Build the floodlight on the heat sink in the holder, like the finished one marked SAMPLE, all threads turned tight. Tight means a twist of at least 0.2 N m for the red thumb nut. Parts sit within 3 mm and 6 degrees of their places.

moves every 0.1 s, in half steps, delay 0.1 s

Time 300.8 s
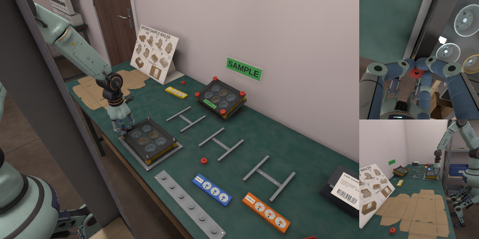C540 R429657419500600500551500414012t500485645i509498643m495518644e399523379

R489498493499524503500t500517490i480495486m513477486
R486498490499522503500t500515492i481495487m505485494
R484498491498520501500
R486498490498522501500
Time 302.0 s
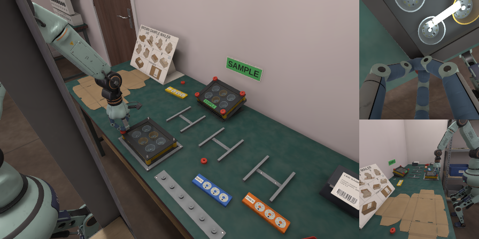C540 R428656419500600501458501409004t500488645i507491641m507504637e398523379

Rt500497501
Rm489499509
Rt500503499i497512503m490499507
R500500500500500500500t500513494i487507496m498496500
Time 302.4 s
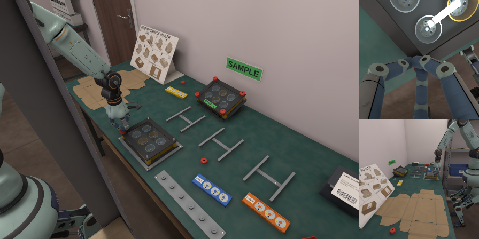C540 R429655419500600501457501410008t500483648i508490644m505503640e398522378

Rt500521489i478502488m506491493
Rt500524486i472497481m514487486
Ri472496482m514487486
Rt500519490i475498486m511489490
R500500500500500500500t500514492i480501490m505492494
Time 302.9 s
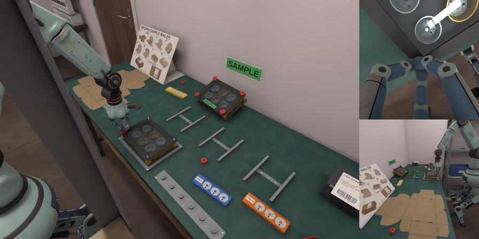C540 R429655419500600501457501410003t500488646i508492643m505503641e398522378

Rt500509495i485504495m500495498
Rt500504497i491508498m495498501
Rt500503498i492508499m494498502
Rt500505497i492508498m496497501
Rt500503497i494506498m496499501
Rt500497499i502510501m489503503
Rt500489501i512516503m480508505
Rt500486501i516518503m477510505
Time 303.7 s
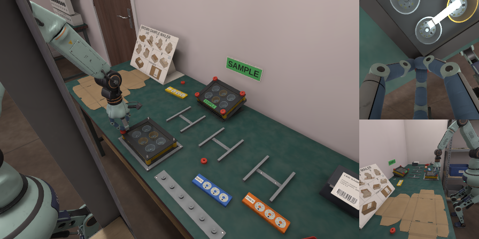C540 R429655419500600501457501410003t500487645i509495643m500504642e398522378

Rt500489501i515517503m477509505
Rt500495500i508510501m479509505
Ri501504500m482508505
Rt500501500i498500500m483508505
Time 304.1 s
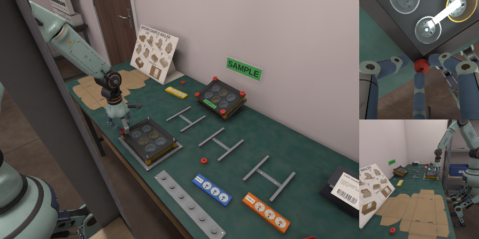C540 R429655419500600501457501410033t500473647i525514647m484510643e398522378

Rm484508506
Ri498498500m490505504
Rt500501500m504498500
Rm509496498
